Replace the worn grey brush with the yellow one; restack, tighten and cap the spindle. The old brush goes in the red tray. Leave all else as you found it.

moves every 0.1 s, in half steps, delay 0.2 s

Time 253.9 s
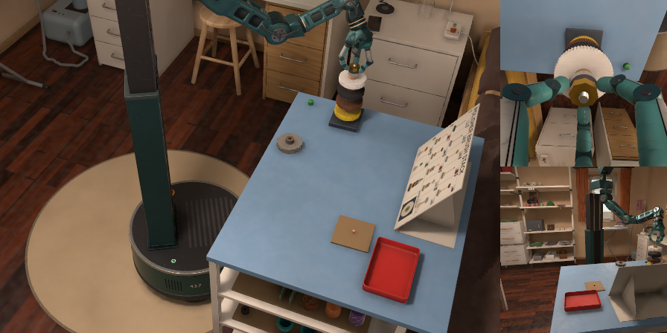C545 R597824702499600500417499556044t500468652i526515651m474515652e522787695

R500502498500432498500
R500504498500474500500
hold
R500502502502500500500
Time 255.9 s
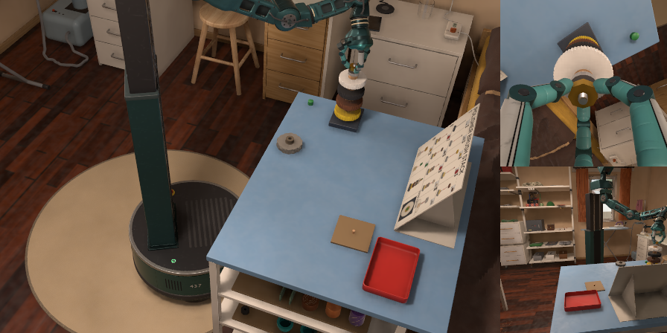C545 R597824702500600500491500600030t500476652i520511652m480512653e531773700

hold
Rt500514494i484490492m518489491
Ri483490491m519488490
Rt500512495i486491493m516490492
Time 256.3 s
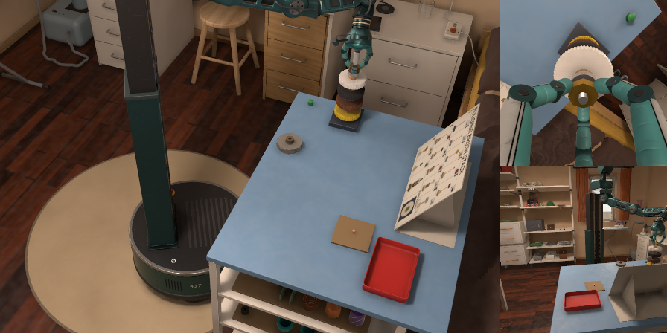C545 R597824702500600500517500598031t500476652i520512652m479512653e537761701

Rt500505499i494497498m506496498
R500502498500496500500t500499500i501500500m499500500
R500502498500472500500t500499500i501501500
R500502500500442500500t500498500i501501500m499501500
R500502500500426500500t500498500i501501500m498501500
R500504500500414500500t500495500i504502500m495503500
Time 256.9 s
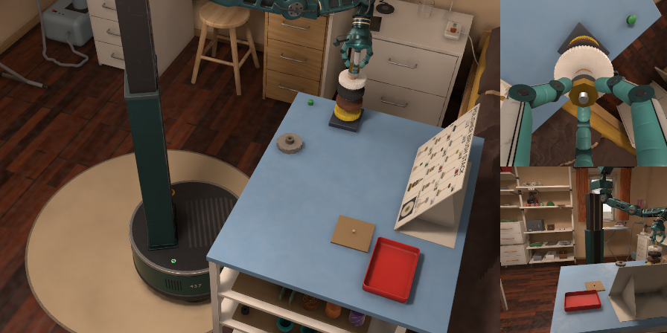C545 R597824702500600500509500600034t500475653i522513653m478513653e535765700

R500504500500398500500t500493499i506504499m494503499
R500504500500390500500t500495500i505503499
R498502498500390500500t500498500
R498502498500390498500
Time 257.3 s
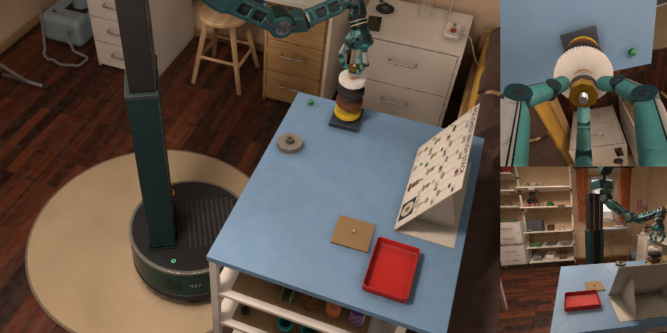C545 R597824702499600500438499578045t500469652i526515653m474515653e523785697

R500502498500394498500
R502502498500432498500
R502502500500474500500
hold
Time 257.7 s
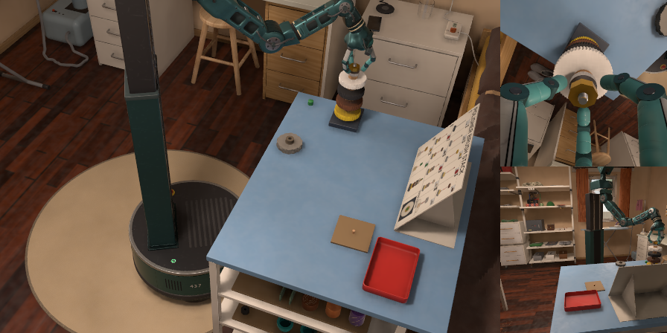C545 R597824702500600500401500512048t500468652i528516652m472516652e519792691

hold
R500502500502502500500t500502500i499499500m502499500
Rt500508500i494497500m506496500
R498502498500502500500t500512500i490494500m510494500
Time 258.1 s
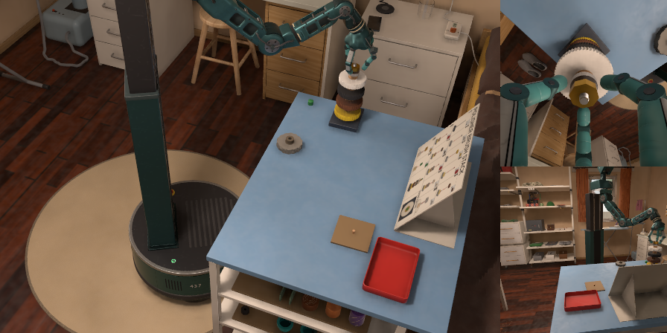C545 R597824702500600500400500507048t500468652i528516652m472516652e519792690

R500504500500510500500t500511500i490494500m510494500
R500504502500548500500t500505500i494497500m504498500
R500504500500588502500t500504499i497498499m505497498
R500506500500606502500t500511495i488493494m514492493
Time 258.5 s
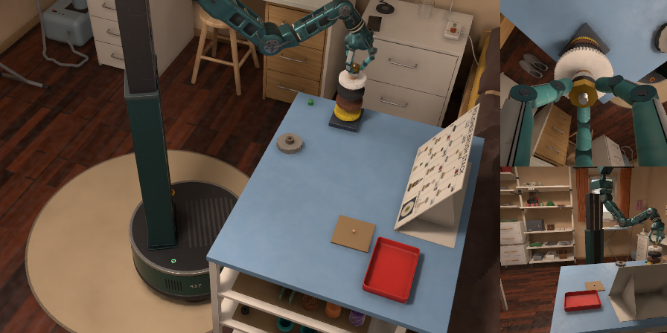C545 R597824702500600500401500515033t500476653i521512653m478513654e519791692

R500504502498612500500t500518491i480488489m522487488
R500504500498612500500t500520490i478487487m524486486
R500502500500608500500
R500502500500594500500
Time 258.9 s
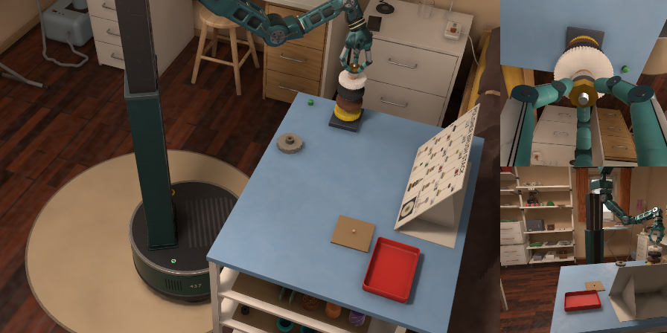C545 R597824702500600500441500581030t500477653i520512652m479512652e526782698

R502502500500578502500
R502502500500568502500t500517492i481489490m520488489
R500502500500544500500t500514494i486491493m516490492
hold
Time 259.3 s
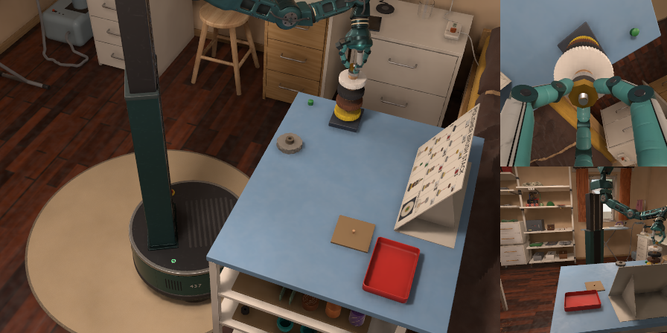C545 R597824702500600500498500600030t500477653i520512652m479512652e533769700

Rm516490492
R500502500500500500500m516490492
hold
Rt500512495i488493494m513492494
Rt500504498i495497498m505497498
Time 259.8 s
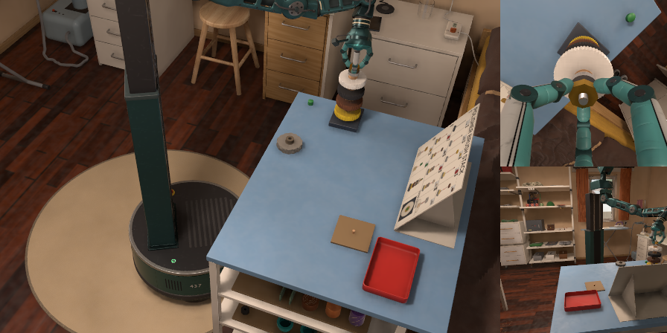C545 R597824702500600500518500598031t500477653i520512652m479512652e536762701

R500502500500496502500t500499500i501500500m499500500
R502502500500472500500t500499500
R502502500500444500500t500498500i502501500m499501500
R500502498500430500500t500498500i501501500m498501500
R500502500500416500500t500495500i504502500m495503500
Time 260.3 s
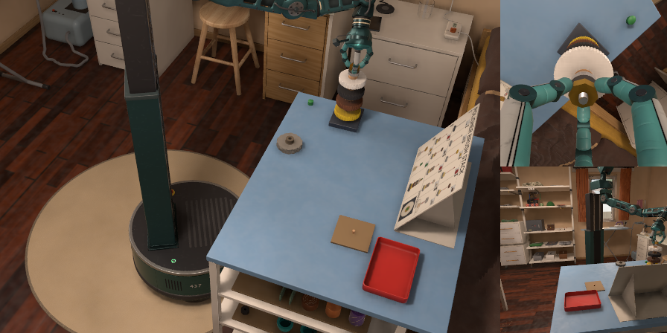C545 R597824702500600500509500600034t500475653i522513652m478513653e535765701

R500504500500400500500t500493500i506503500m495503500
R500504500500392500500t500495500i505503500
R500502498500390498500
R498502498500390498500
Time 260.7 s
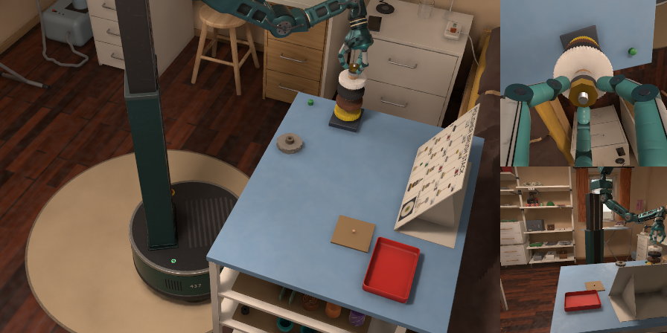C545 R597824702499600500440499580045t500469653i526515652m473515653e524784697

R498502498500392500500
R502502498500426500500
hold
R500504500502496500500
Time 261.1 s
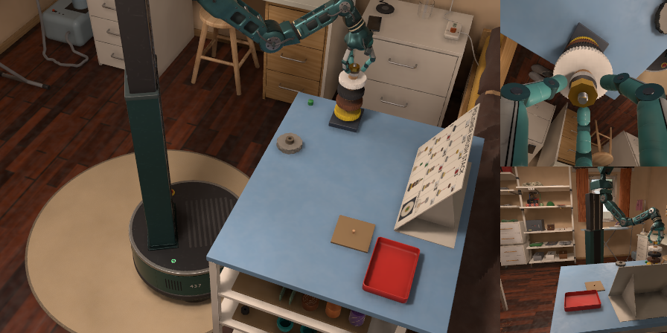C545 R597824702500600499401500513048t500467653i528516652m472516653e519791691

hold
R500502500500500500500t500503500i499499500m502499500
Rt500509500i494496500m507496500
R500502500500502500500t500513500i490494500m511494500
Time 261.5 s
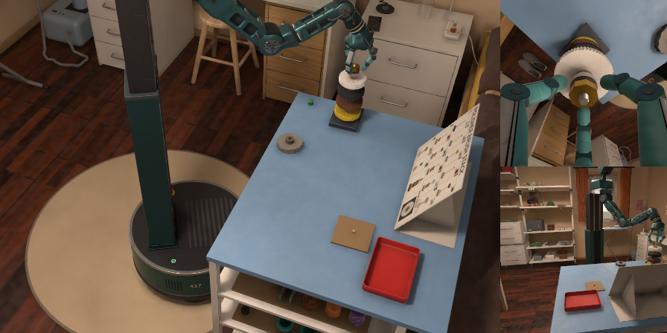C545 R597824702500600500400500508048t500467653i528516652m472516653e519792690

Rt500509500i490494500m510494500
R500502500500504500500t500504500i495497500m501500500
R500504500500538500500t500507497i494496497m508495496
R500504500500582502500t500515493i485491492m517490491
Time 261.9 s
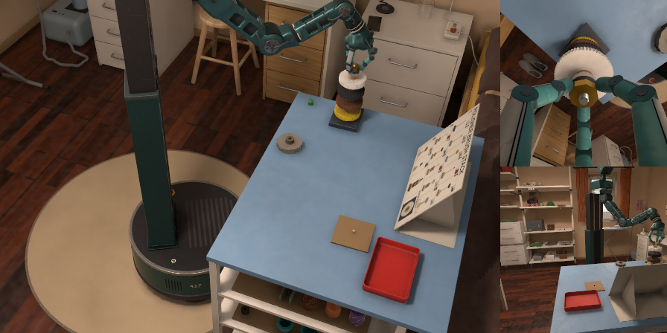C545 R597824702500600500400500509033t500476654i522513654m478513654e519792691

R500504502500604502500t500521489i478487486m525485485
R500504502498610500500i478487487
R500502502498612500500
R500502500500610500500
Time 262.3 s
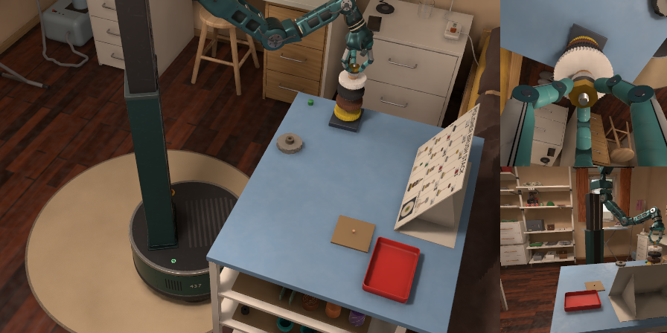C545 R597825702499600501423499564030t500477653i520512652m479512652e523785696

R502502500500596500500m523486487
R502500500498580500500
R502500500500572500500
R502500500500550500500t500517493i483490491m519488490
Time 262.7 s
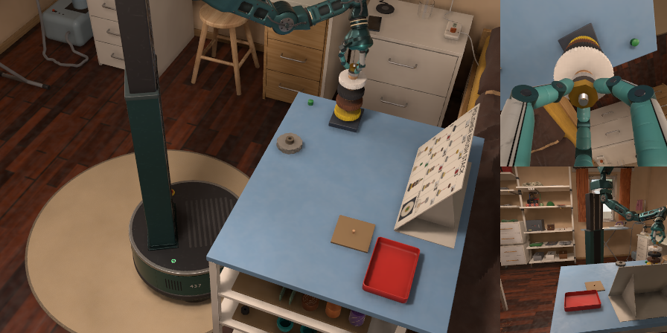C545 R597825702500600500488500599030t500477653i520512652m479512652e532770700

R500500500500522500500t500515494i485491493m517489492
Ri485491493m517489492
Rm517489492
Rm517489491
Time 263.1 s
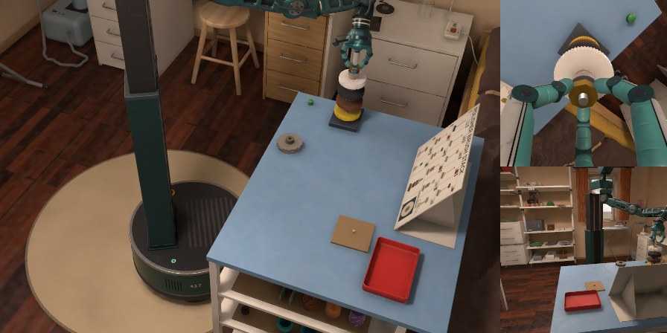C545 R597825702500600500518500598030t500477653i520512652m479512653e536762701

hold
Rm517489491
Rm517489491
R502500500m517489491
Ri485491492m517488491
Rm516488491
Rm516488491
